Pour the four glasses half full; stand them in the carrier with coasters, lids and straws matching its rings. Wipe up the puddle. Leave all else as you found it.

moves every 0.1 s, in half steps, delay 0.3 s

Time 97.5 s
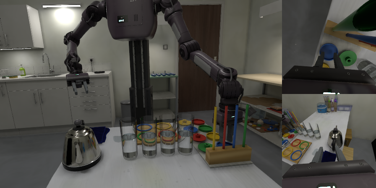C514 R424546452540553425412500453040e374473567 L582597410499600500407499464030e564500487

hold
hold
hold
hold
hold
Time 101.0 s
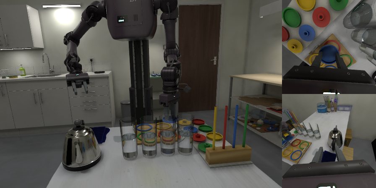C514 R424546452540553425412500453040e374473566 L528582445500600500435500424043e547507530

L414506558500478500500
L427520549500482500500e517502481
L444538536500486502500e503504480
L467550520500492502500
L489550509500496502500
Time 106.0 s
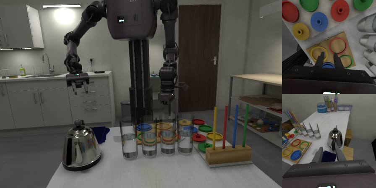C514 R424546451540553425412500453040e374473566 L532583452500600500459500409030e548504538

L606498461e504514444
L606500463
L608502462
L602508463
L576532471
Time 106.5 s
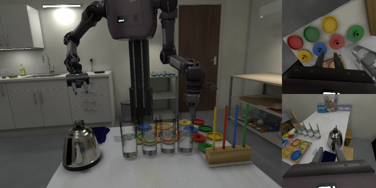C514 R424546452540553425412500453040e374473566 L561583441500600500459500409030e542508527

L547558483
L522550494
L508520501
hold
hold
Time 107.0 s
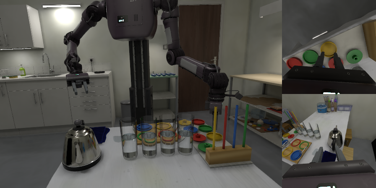C514 R424546451540553425412500453040e374473566 L581592433499600500459500409030e550508512

hold
L500500500
hold
hold
hold
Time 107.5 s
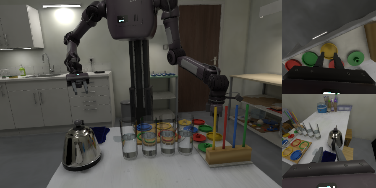C514 R424546452540553425412500453040e374473566 L581593433500600500459500409030e552508511

hold
L498512502
L496526502
L498532502
L500532502500500500522
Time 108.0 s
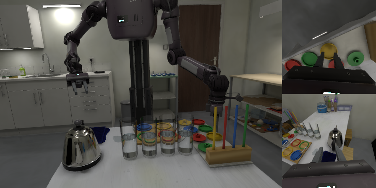C514 R424546452540553425412500453040e374473566 L581593432500600500459500409030e552508511

L500522502
L500510502
hold
hold
hold
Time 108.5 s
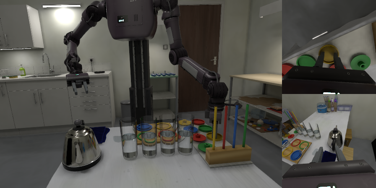C514 R424546451540553425412500453040e374473566 L581601433500600500459500409030e554508509

hold
hold
hold
hold
L500492502
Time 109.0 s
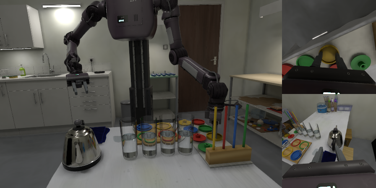C514 R424546452540553425412500453040e374473566 L580601433500600500459500409042e554508509

L496452502
L489414509
L466412524
L441430540
L421460552
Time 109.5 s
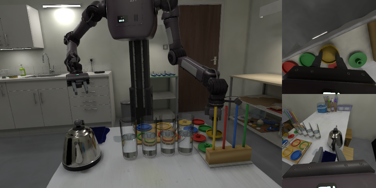C514 R424546451540553425412500453040e374473566 L580594433500600500459500409042e552508511

L412488556
L408502561
L408504561
L408504559
L408504557e534476558
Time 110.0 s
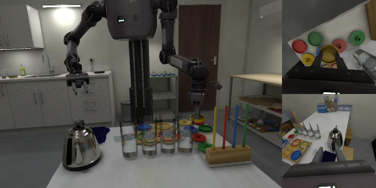C514 R424546452540553425412500453040e374473566 L561582445500600500459500409042e541508527

L408504557e547478545
L410508556
L425522549
L442538538
L467550522
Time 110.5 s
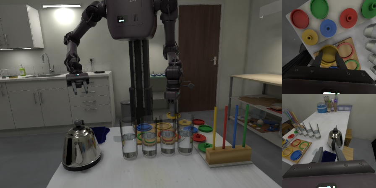C514 R424546452540553425412500453040e374473566 L535583461501600500459500409043e548501545

L489552509
L498534504
L500512502
hold
hold
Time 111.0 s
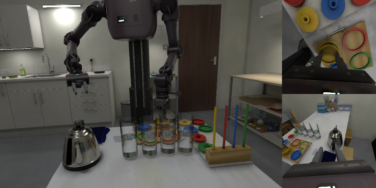C514 R424546451540553425412500453040e374473566 L525594468500600500459500409043e556501544

hold
hold
hold
hold
L502506500
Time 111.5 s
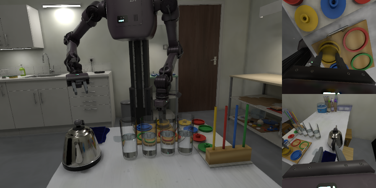C514 R424546452540553425412500453040e374473566 L525595468500600500459500409043e555501544

L502514500
L502518500
L502518500
L502514502
L502510502
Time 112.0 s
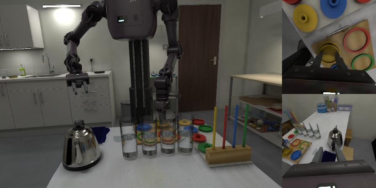C514 R424546452540553425412500453040e374473566 L525597468500600500459500409043e555501543

hold
hold
hold
hold
hold
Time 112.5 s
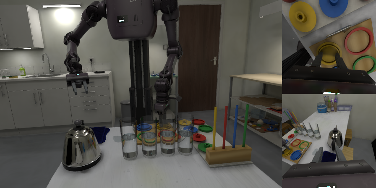C514 R424546452540553425412500453040e374473566 L525600468500600500459500409043e555502542

L500500502500500500490
L500500502500500500490
L502500502500500500490
L502500502500500500493
L504484500
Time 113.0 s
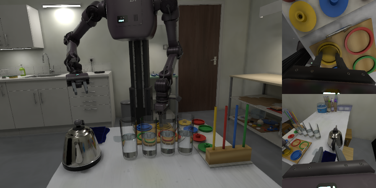C514 R424546452540553425412500453040e374473566 L525600468500600500459500409043e555502542

L506444500
L520418499500504500500
L546426493500508500500
L571448485500510500500
L589474480500512500500
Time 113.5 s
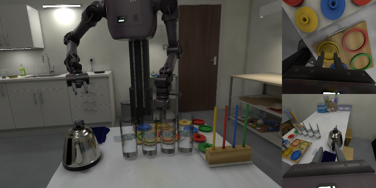C514 R424546451540553425412500453040e374473566 L526592468500600500459500409030e555501544

L599492479500512500500
L599500479500512500500e464516474
L599500479500514500500e475520462
L601500479500514500500
L599502481500514500500
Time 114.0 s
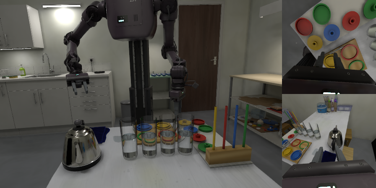C514 R424546452540553425412500453040e374473566 L547583463500600500450500414030e546500548

L597508481500512500500
L585522482500510498500
L555548488500508498500
L528554496
L510532499
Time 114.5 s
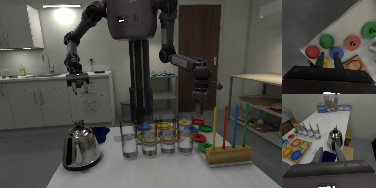C514 R424546452540553425412500453040e374473566 L573584456499600500439499421030e542506535

hold
hold
L500498502
hold
hold
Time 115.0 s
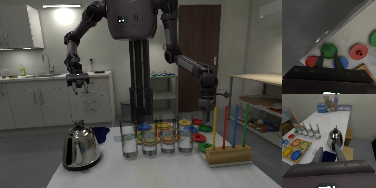C514 R424546452540553425412500453040e374473566 L579593455500600500437500422030e550506531

hold
hold
L500512502
L498526502
L500534502
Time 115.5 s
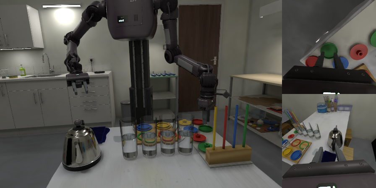C514 R424546452540553425412500453040e374473566 L579593455500600500437500422030e550506531

L500534502500500500522
L502522502
L500510502
hold
hold
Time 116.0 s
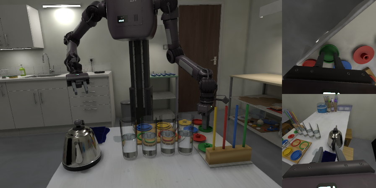C514 R424546452540553425412500453040e374473566 L579600455500600500437500422030e553506530

hold
hold
hold
hold
hold
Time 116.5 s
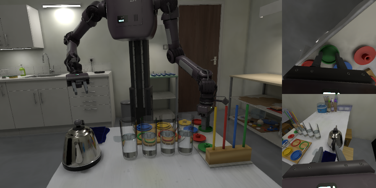C514 R424546452540553425412500453040e374473566 L578601455500600500437500422042e553506530

L500492500
L496452498
L486414499500498500500
L460412495500492500500
L433430489500486500500
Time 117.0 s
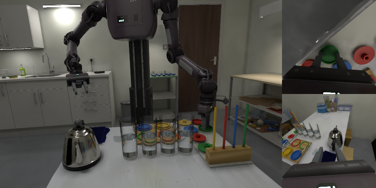C514 R424546452540553425412500453040e374473566 L578600455500600500437500422042e553506530

L411460482500482500500
L396486479500480502500
L394500479500480502500
L394504477500480500500
L396504479500480500500
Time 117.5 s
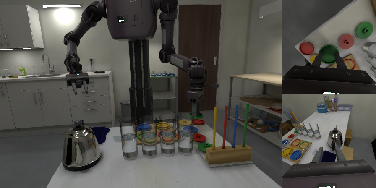C514 R424546452540553425412500453040e374473566 L562582452500600500446500416043e542506535

L394502479500478502500
L394502479500478502500
L394502477498480500500
L394502477498480500500
L398504479500480502500e492510444
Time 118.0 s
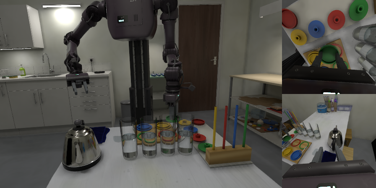C514 R424546452540553425412500453040e374473566 L532583446500600500465500406043e546506533

L415520482500484502500e484508447
L435536486500488500500
L461548493500492502500
L486550497
L498534502
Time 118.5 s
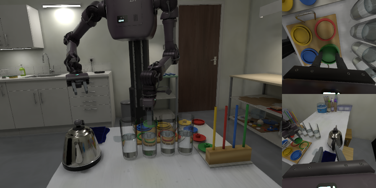C514 R424546451540553425412500453040e374473566 L505586440501600500482500402043e545509520

L502510502498500500500
L502500502
L502500502
hold
hold
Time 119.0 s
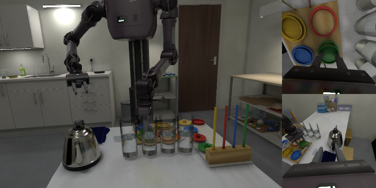C514 R424546452540553425412500453040e374473566 L501595439500600500484500401043e541509515

hold
hold
L502500502
L500506502
L500512502
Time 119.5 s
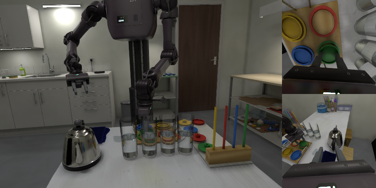C514 R424546452540553425412500453040e374473566 L501595439500600500484500401043e542509515

L500518502
L502520502
L502514500
L502508500
hold
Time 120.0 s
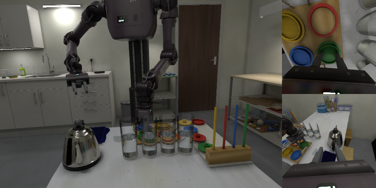C514 R424546452540553425412500453040e374473566 L501598440500600500484500401043e541509514

hold
hold
L502500502500500500490
L502500502500500500490
L502498502500500500490
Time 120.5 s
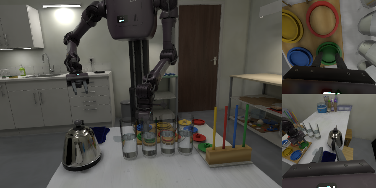C514 R424546452540553425412500453040e374473566 L501600439500600500484500401043e540509513

hold
L502500500500500500497
hold
L502496502
L504462504
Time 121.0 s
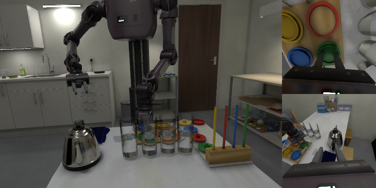C514 R424546452540553425412500453040e374473566 L501600439500600500484500401033e540509513

L511422507500504502500
L535416520500510502500
L565436536500518500500
L583464544500524498500
L594488548500528500500
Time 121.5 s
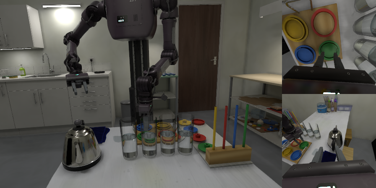C514 R424546451540553425412500453040e374473566 L503589440499600500482500402030e542509516

L598498549500530500500
L596500551500530500500
L596500551500528500500e506478554
L596500551500528498500e501480546
L598502551500528498500e491482541
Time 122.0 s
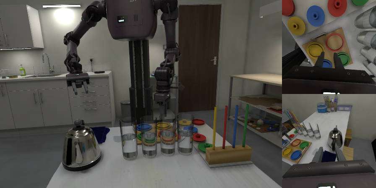C514 R424546452540553425412500453040e374473566 L526583452500600499459499409030e549505535

L596502549500528500500e484486533
L594500550500528500500e488488523
L596500549502528500500
L596504549502528500500
L592512548500526500500
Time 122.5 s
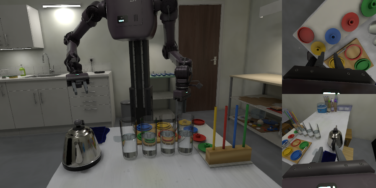C514 R424546452540553425412500453040e374473566 L553583466500600499436499423030e548500548

L569536537500520500500
L540560523500512500500
L521548511500506498500
L508520503
hold
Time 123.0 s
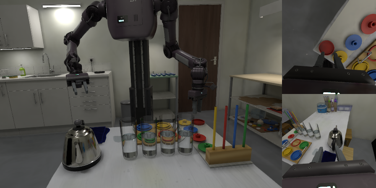C514 R424546452540553425412500453040e374473566 L575588477499600500420499440030e551498551

hold
hold
hold
hold
hold
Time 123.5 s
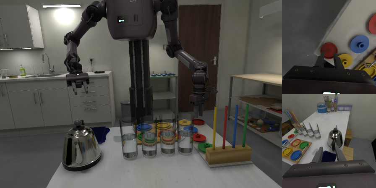C514 R424546452540553425412500453040e374473566 L576593478500600500419500442030e556497551

L500512502
L500526502
L500534500
L500534500500500500522
L500522502
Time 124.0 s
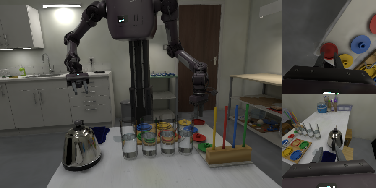C514 R424546452540553425412500453040e374473566 L576595478500600500419500441030e556497550

L502508502
L500502502
hold
hold
hold
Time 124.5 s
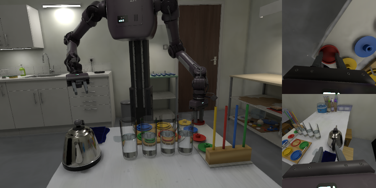C514 R424546452540553425412500453040e374473566 L576601478500600500419500441041e558498548

hold
hold
hold
hold
hold
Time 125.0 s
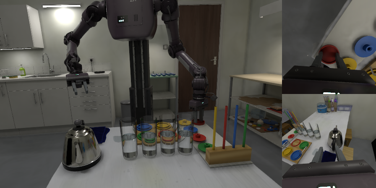C514 R424546452540553425412500453040e374473566 L576601478500600500419500441042e558498548

L498502502
hold
hold
hold
L498494500
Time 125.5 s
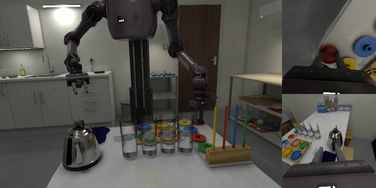C514 R424546452540553425412500453040e374473566 L576601478500600500419500441042e558498548

L496456498500498502500
L491416493500494500500e469496518
L471412480500486500500e454504507
L449430463500476500500e441514490
L432460449500468500500
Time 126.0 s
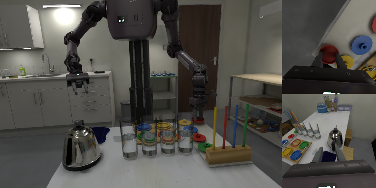C514 R424546451540553425412500453040e374473566 L576594477500600500420500440042e556498549

L424486443500464500500
L422498441500464500500
L424502441500464500500
L424504443500464500500
L422504443498464502500
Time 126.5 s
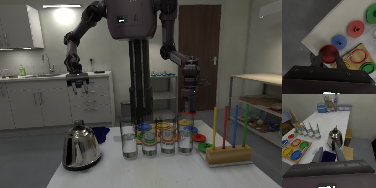C514 R424546452540553425412500453040e374473566 L559582465500600500438500421042e545500547

L422502443498462502500
L424506443500464500500
L437520452500470500500
L451536463498476500500
L473548480498486500500
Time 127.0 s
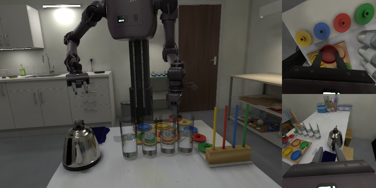C514 R424546452540553425412500453040e374473566 L537583449500600500470500405043e546505537

L489550493
L498534500
hold
hold
hold
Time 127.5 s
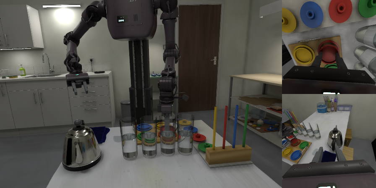C514 R424546452540553425412500453040e374473566 L527594442500600500484500401043e546508525

L502500500
hold
hold
hold
hold
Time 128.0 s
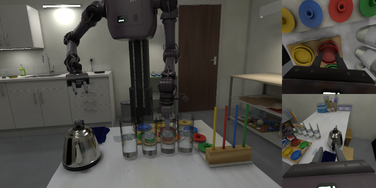C514 R424546452540553425412500453040e374473566 L527595442500600500484500401043e546508524

hold
L502498502
hold
hold
hold
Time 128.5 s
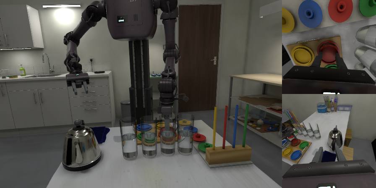C514 R424546452540553425412500453040e374473566 L527595442500600500484500401043e546508524

hold
hold
L502506502e506502496
L502514504e506502494
L502518502e501500492
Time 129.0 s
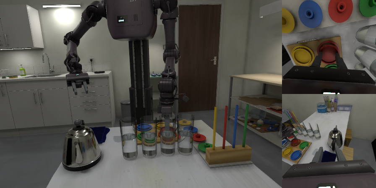C514 R424546452540553425412500453040e374473566 L527595442500600500484500401043e546508524

L502518500e499500490
L502514502e501502492
L502508502
L502504502
hold
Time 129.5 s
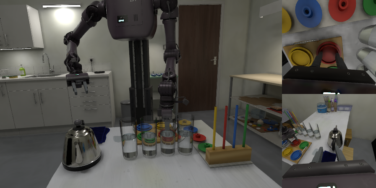C514 R424546452540553425412500453040e374473566 L527599442500600500484500401043e546508523

hold
L502500502500498500490
L502500502500498500490
L502500502500500500490
L502500502500500500493
